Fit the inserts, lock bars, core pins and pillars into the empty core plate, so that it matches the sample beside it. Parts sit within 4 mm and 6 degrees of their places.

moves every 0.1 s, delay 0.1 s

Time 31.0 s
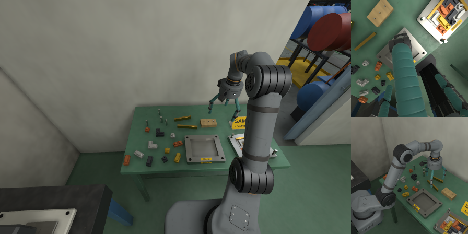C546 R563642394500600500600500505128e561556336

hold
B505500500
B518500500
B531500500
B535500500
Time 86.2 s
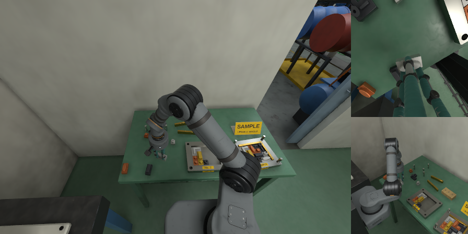C546 R478694356499600501598501521029e505573335

R552496499499494499500
R552496499499494499500
R553497499499493499500e537492499
R553497499500493499500
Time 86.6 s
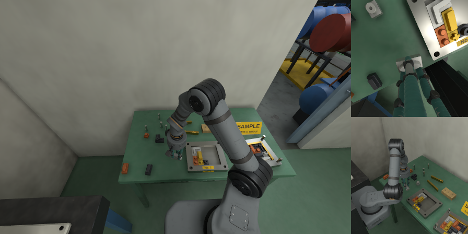C546 R502693356500600500595500531029e521568335

R553497499500494499500
R551496499500494499500
R551497499499494499500
R551497499499494500500
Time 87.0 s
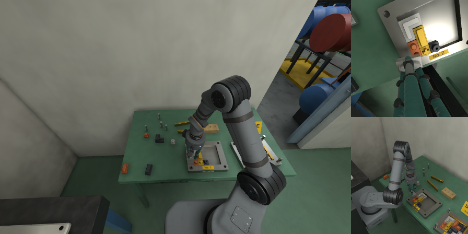C546 R525692356500600501591500540029e537565334

R552497499500493500500
R552497499500493499500
R549501499500494499500
R544506499500494499500
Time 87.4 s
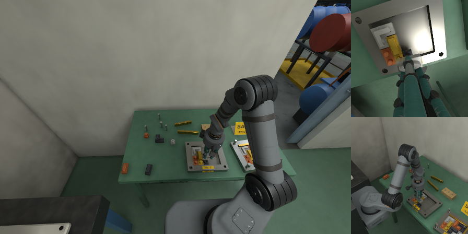C546 R548692356500600500587500550029e553563334

R528514499
R511519500
R501518500
R498513500
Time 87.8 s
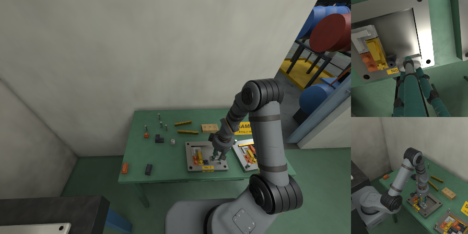C546 R558699356500600500585500553029e562568337

R499508500
R500504500
hold
hold
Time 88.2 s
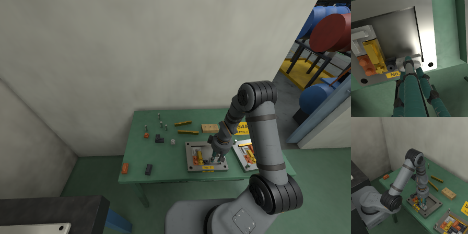C546 R558702356501600500585499553029e561571340

hold
R500504499500499500500
R500509499e500510502
R499513500
R499513500
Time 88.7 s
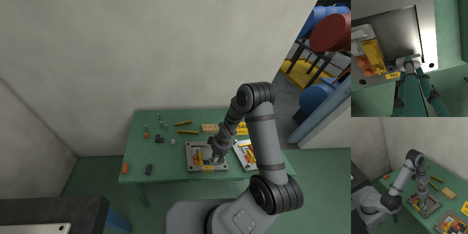C546 R558705356501600500584499554029e561574341

R499508499
R499502499
R498500497
R498500497
